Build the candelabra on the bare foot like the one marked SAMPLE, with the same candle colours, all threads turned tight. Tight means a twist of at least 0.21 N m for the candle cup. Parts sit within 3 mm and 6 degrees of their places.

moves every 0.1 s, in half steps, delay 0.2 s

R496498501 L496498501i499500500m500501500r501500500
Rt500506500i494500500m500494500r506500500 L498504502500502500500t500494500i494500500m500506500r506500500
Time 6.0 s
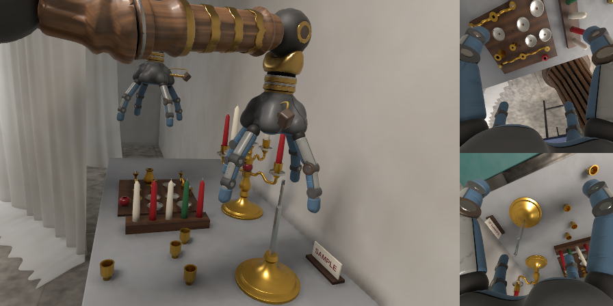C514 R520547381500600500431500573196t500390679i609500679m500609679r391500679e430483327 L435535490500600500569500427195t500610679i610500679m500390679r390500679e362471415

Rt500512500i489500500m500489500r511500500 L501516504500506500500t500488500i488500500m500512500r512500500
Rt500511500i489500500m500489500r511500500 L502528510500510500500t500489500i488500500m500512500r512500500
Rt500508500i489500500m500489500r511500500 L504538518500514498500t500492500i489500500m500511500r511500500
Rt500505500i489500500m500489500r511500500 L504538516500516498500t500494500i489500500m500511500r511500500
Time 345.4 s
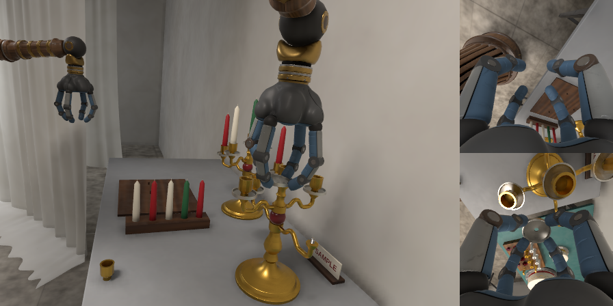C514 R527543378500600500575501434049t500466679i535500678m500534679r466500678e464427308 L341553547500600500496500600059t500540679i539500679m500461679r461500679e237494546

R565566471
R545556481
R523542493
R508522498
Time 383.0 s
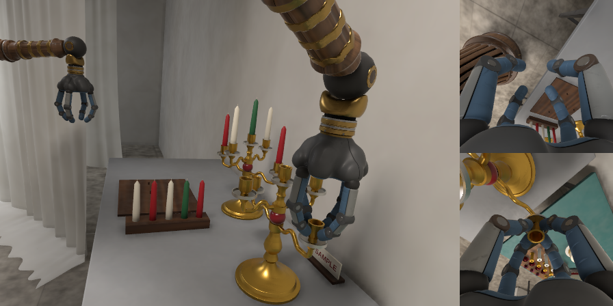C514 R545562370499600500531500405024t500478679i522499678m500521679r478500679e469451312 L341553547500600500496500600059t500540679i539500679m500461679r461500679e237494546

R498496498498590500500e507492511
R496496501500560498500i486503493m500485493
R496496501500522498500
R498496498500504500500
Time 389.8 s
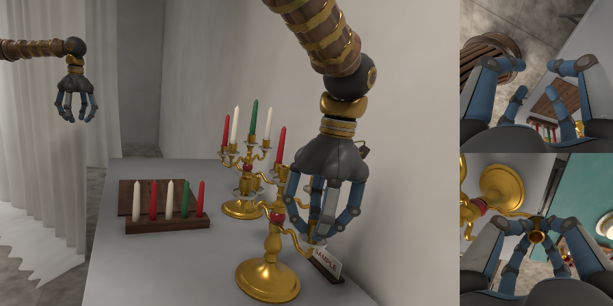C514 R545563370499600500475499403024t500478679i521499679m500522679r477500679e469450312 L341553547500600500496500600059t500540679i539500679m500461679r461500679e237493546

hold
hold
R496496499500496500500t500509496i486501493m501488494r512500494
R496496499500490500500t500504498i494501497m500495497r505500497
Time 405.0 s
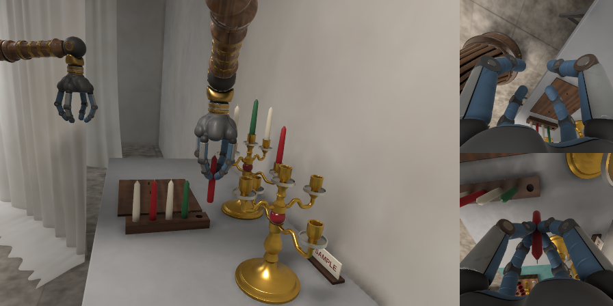C514 R493565448501600500585500448013t500485679i516500678m500517679r484500679e484451353 L341553548501600500496500600059t500540679i539500679m500461679r461500679e237494546

R542434423
R540434423
R541434421e477462444
R541436419e473458445
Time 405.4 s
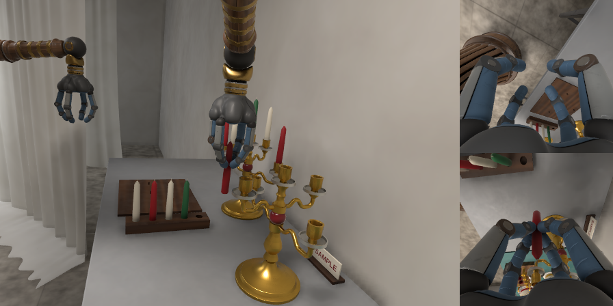C514 R503550431500600500585500447013t500485679i516500678m500517679r484500679e480440337 L341553548501600500496500600059t500540679i539500679m500461679r461500679e237494546

R541436421e472462449
R539438421e470466449
R541438419e471470455
R543446418e472476459
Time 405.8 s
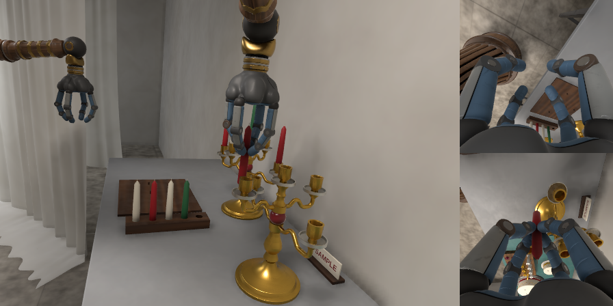C514 R512536413500600501585500447013t500485679i516500678m500517679r484500679e473430322 L341553547500600500496500600059t500540679i539500679m500461679r461500679e237494546

R551464417e475486465
R557482415e484502473
R565502415e491520479
R570516418e497524488
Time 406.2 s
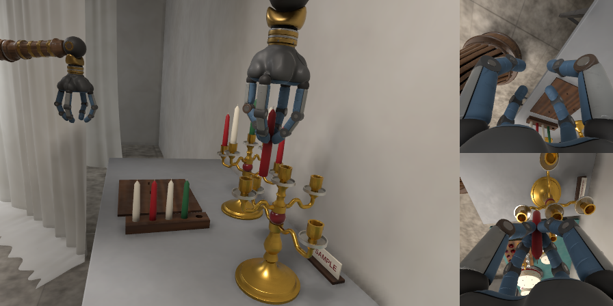C514 R522524395500600501585500447013t500485679i516500678m500517679r484500679e466425312 L341553548501600500496500600059t500540679i539500679m500461679r461500679e237494546

R569528425e503528497
R564532432
R544536451
R524534472i480499487r522501486
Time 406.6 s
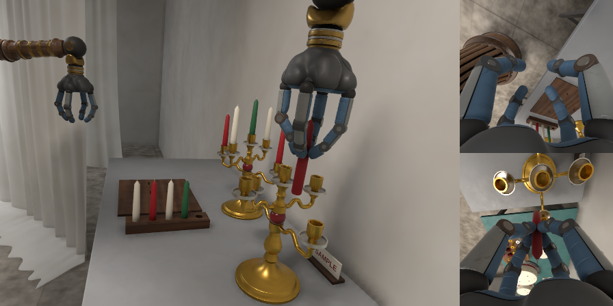C514 R538528377499600501585501448013t500485679i516500678m500517679r484500679e464430308 L341553547500600500496500600059t500540679i539500679m500461679r461500679e237494546

R508520490
R500504500
hold
hold
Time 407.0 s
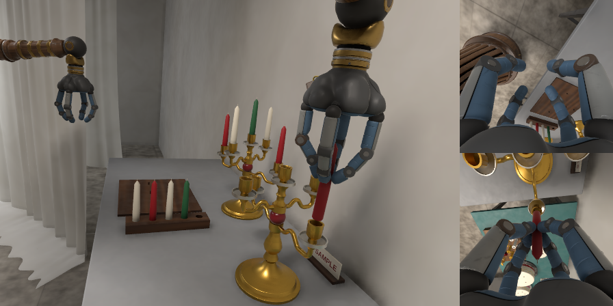C514 R545535369499600500585501447012t500485679i516500678m500517679r484500679e465436308 L341553547500600500496500600059t500540679i539500679m500461679r461500679e237494546

hold
hold
R496496501
R494496501
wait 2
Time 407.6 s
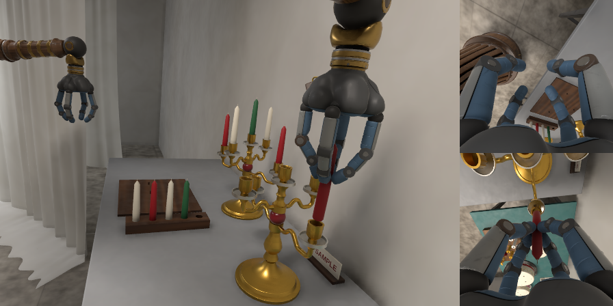C514 R545535369500600500585500447012t500485679i516500678m500517679r484500679e465436308 L341553547500600500496500600059t500540679i539500679m500461679r461500679e237494546

hold
R496508501498500498500
R495518503
R495522503e506506509
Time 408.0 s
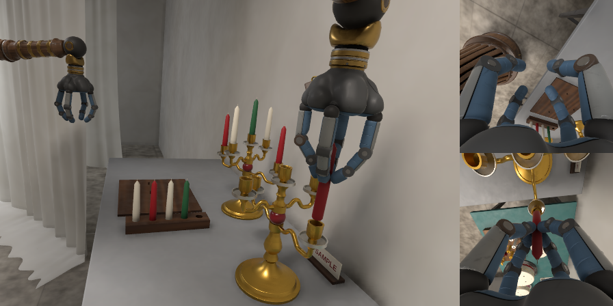C514 R545535370500600500585500447012t500485679i516500678m500517679r484500679e465436308 L341553547500600500496500600059t500540679i539500679m500461679r461500679e237494546

R496522501e509508510
R498522498
R498522498500500498500
R498512498
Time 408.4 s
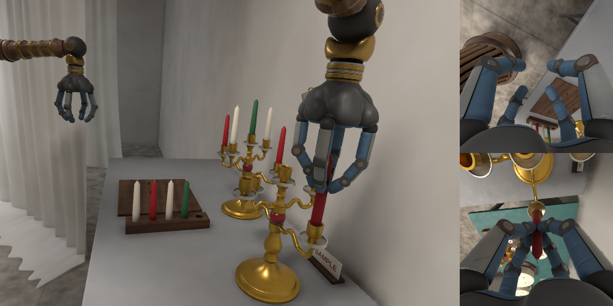C514 R545540370500600499585499447012t500485679i516500678m500517679r484500679e466437309 L341553548500600500496500600059t500540679i539500679m500461679r461500679e237494546

hold
R496498501
hold
Rt500511494i485499491m500481489r517501490
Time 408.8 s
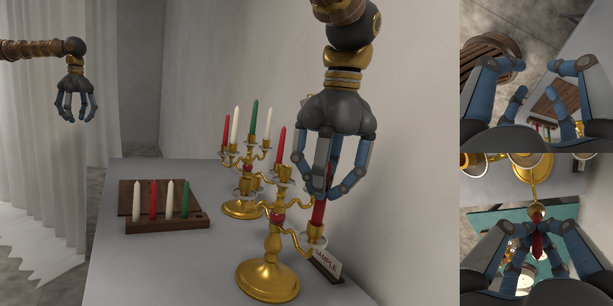C514 R545543370501600499585498447012t500485679i516500678m500517679r484500679e466439309 L341553547500600500496500600059t500540679i539500679m500461679r461500679e237493546

Rt500504498i495500497m500493497r506500497
R498496498t500499500i501500500m500501500r499500500
Rt500499500i501500500m500501500r499500500
R498492500t500499500i501500500m500502500r498500500
R498474500t500498499i502500499m500502499r498500499
R496452499t500494499i505500499m500505499r495500499
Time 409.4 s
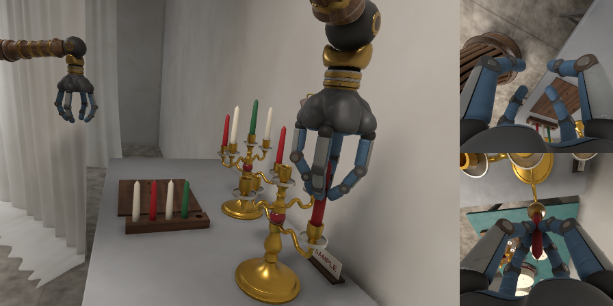C514 R545543370501600499585498447016t500483679i518500679m501519680r482500679e466439309 L341553547500600500496500600059t500540679i539500679m500461679r461500679e237493546

R496426499t500489499i510500500m500508499r491500500e496460501
R495410503t500491500i508500501e495450503
R486422518e500458510
R475452534500498502500e503474512
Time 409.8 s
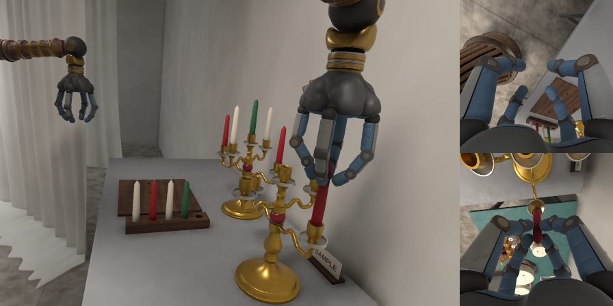C514 R545533370501600499585498447027t500477678i523500678m501524679r477500678e465434308 L341553547500600500496500600059t500540679i539500679m500461679r461500679e237493546

R457486555e505484513
R439512565
R428528570500498500500
R425536568e511510514
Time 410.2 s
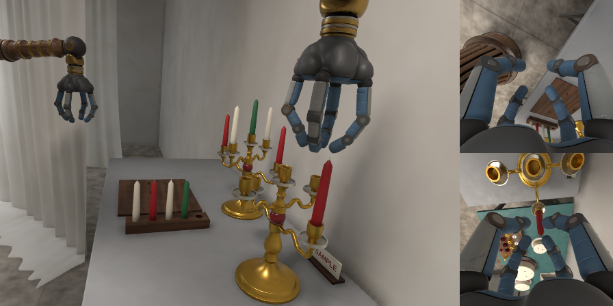C514 R539522377501600499585499448036t500472679i528500679m501528679r472500679e464426309 L341553548500600500496500600059t500540679i539500679m500461679r461500679e237494546

R425540566500498502500e515510519
R425540568e518512525
R424540571502498502500e521518530
R425538568502496500500e521520530
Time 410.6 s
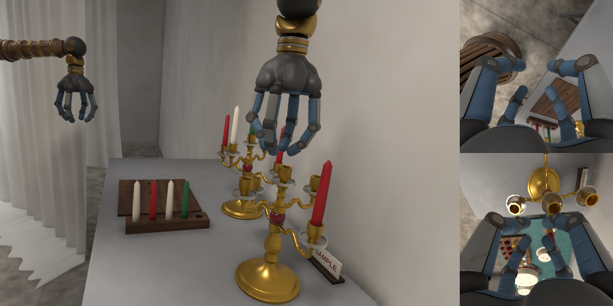C514 R524530393501600499586498449037t500472679i528500679m501528679r472500679e466428312 L341553548500600500496500600059t500540679i539500679m500461679r461500679e237494546

R425538568e525522539
R423538567e526524543
R423538569502498502500e528526549
R425538568e529530553
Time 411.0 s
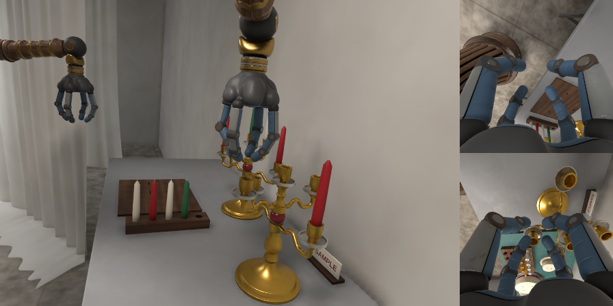C514 R508540409501600499587498451037t500472679i528500679m501528679r472500679e471431319 L341553548500600500496500600059t500540679i539500679m500461679r461500679e237494546

R425536568500498502500e528528561
R425536568500498500500
R423538569502498500500
R425536566502498500500e524536568
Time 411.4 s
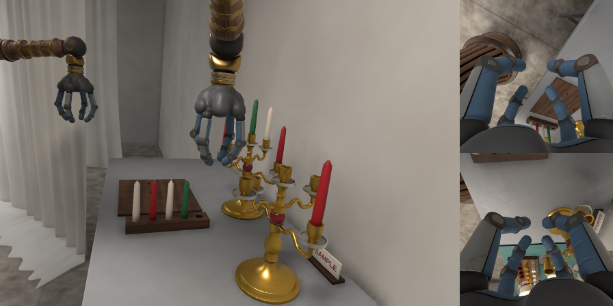C514 R491548424500600499588499452037t500472679i528500679m501528679r472500679e477436330 L341553548500600500496500600059t500540679i539500679m500461679r461500679e237494546

R425536566500496502500e522536577 Le506498501
R425536568e521540581
R427540568502498500500e515544583
R434540562502498500500e510548578
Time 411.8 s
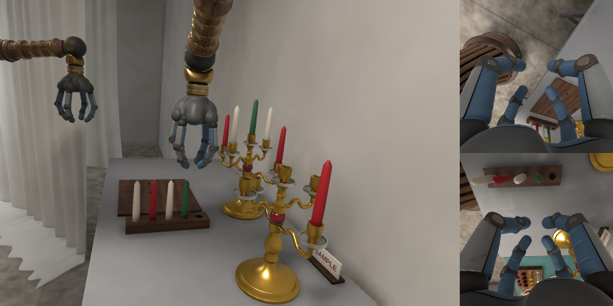C514 R475557440500600499589499454037t500472679i528500679m501528679r472500679e483444345 L341553548500600500496500600059t500540679i539500679m500461679r461500679e237494546

R454540541e504546554
R476538520e501532533
R491522506e500518516
R498506498502498500500
